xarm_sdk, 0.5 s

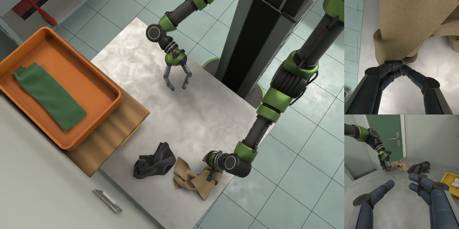R 366 -82 986, 67 70 -26, 72 -69 0, 30, tips 0 -24 146, 12 23 147, -12 23 147. L 496 232 838, -1 4 -100, 22 -97 -4, 0, tips 0 7 145, 12 -8 147, -12 -4 146. Base. Camera 729 210 2141, -21 -19 -96, -66 75 0
right.set_servo_cartesian([366.3, -81.9, 986.1, -179.5, -75.1, 45.5])
right.set_gripper_position(203)
right.move_thumb(0.0, -24.2, 145.7)
right.move_index(11.5, 23.4, 146.9)
right.move_middle(-11.5, 22.6, 147.2)
left.set_servo_cartesian([496.2, 232.0, 837.8, -177.9, -0.1, 12.9])
left.set_gripper_position(0)
left.move_thumb(0.0, 7.0, 145.1)
left.move_index(11.5, -7.8, 146.7)
left.move_middle(-11.5, -4.3, 146.2)
base.move(0.0, 0.0, 0.0)

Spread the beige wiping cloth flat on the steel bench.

right.set_servo_cartesian([366.3, -81.8, 986.1, -179.4, -75.1, 45.5])
right.set_gripper_position(204)
right.move_thumb(0.0, -24.4, 145.0)
right.move_index(11.5, 23.4, 146.5)
right.move_middle(-11.5, 22.5, 147.2)
left.set_servo_cartesian([493.7, 230.8, 863.3, -178.1, -0.7, 12.9])
left.move_thumb(0.0, -17.7, 130.4)
left.move_index(11.5, 13.7, 135.8)
left.move_middle(-11.5, 14.5, 136.1)
base.move(0.1, 0.0, 0.0)
